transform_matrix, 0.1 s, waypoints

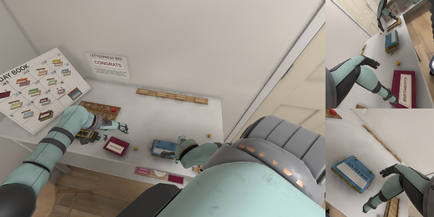R 223 -289 886, 3 11 -99, 62 -79 -6, 81, tips 12 -10 103, 18 89 104, 3 89 105. L 457 -111 904, 0 0 -100, 27 96 0, 81, tips 13 10 103, 18 -89 104, 3 -90 105. Base. Head -40 49. Camera 63 -52 1500, 49 -42 -76, -64 -77 1
right matrix: 0.788 0.615 0.033 0.223 0.609 -0.786 0.106 -0.289 0.091 -0.063 -0.994 0.886; gripper: 0.081; thumb: 0.012 -0.010 0.103; index: 0.018 0.089 0.104; middle: 0.003 0.089 0.105
left matrix: -0.963 0.270 -0.003 0.457 0.270 0.963 0.004 -0.111 0.004 0.003 -1.000 0.904; gripper: 0.081; thumb: 0.013 0.010 0.103; index: 0.018 -0.089 0.104; middle: 0.003 -0.090 0.105
base: 0.000 0.000 0.000
head: -0.698 0.850

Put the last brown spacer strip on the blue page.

right matrix: 0.800 0.599 0.025 0.190 0.593 -0.797 0.118 -0.299 0.091 -0.080 -0.993 0.886; thumb: 0.012 -0.005 0.104; index: 0.018 0.084 0.105; middle: 0.003 0.083 0.105
left matrix: -0.963 0.270 -0.002 0.458 0.270 0.963 0.004 -0.112 0.003 0.003 -1.000 0.904
head: -0.685 0.852
